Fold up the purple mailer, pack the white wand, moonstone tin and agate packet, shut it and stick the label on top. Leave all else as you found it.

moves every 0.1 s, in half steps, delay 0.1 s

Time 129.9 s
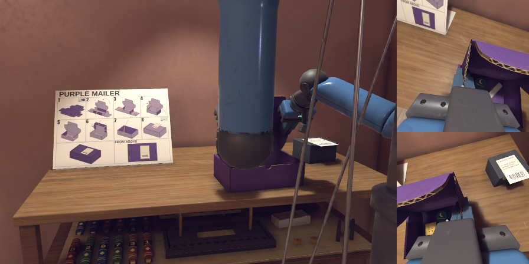C512 R570555524487569571599501517006e629532423 L520555512479569569596500530006e520532394

R507516478532500506500 L505516479531502508500
R506518482532500506500 L504518481533500509500
R503520485532500506500 L503520482533498509500
R503520485532502506500 L503520485531500508500
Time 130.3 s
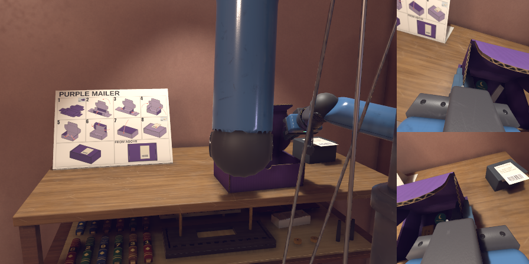C512 R572559519483548586598502518006e639530414 L521559507476548584596499528006e516530380

R505520486531502508500 L502520487531500508500
R504520488531500508500 L502520487532500506500
R502520487531500508500 L502520487531500508500
R501512491519500504500 L503512492519500504500
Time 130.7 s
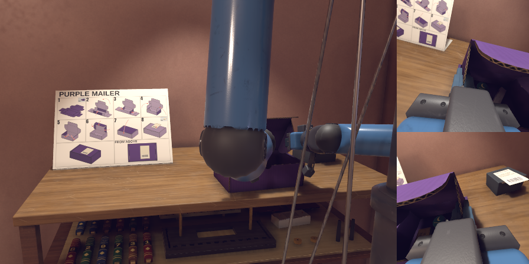C512 R572563517481525595598503519006e644529413 L521564504474525593596498528006e513529376

R500502497 L501502498507500500500
R499498502502500501500 L502498501
hold
hold
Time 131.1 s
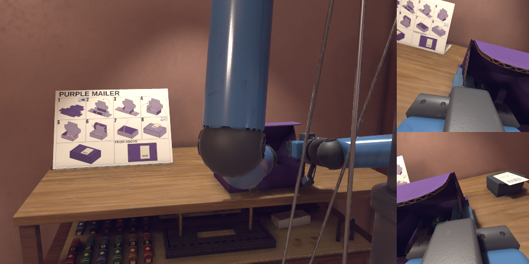C512 R572565515480516597598504519006e644529413 L522565503473516595596497527006e512529376

R500498500500500500520
hold
hold
hold
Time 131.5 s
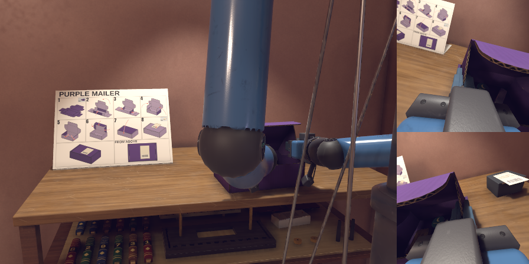C512 R572565515480516597598504519015e644529413 L522565503473516595596497527006e512529376

R501500496
R507500473488500496500
R516500445472496492500
R523500438465494490500
